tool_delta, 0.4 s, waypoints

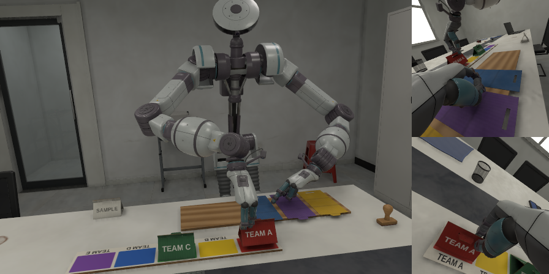R 109 468 815, -1 99 15, 3 15 -99, 0, tips 21 46 153, 30 65 155, 6 69 154. L 320 549 1108, -41 91 7, 66 25 71, 0, tips 44 -96 117, 40 -136 149, 7 -50 81. Base. Camera 564, -1 21 98, 100 6 0

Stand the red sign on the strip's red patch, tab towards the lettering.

R499503518500500500499t501503500i500497499m500499500 L500500500t500500500i500500500m500500500 B500500500
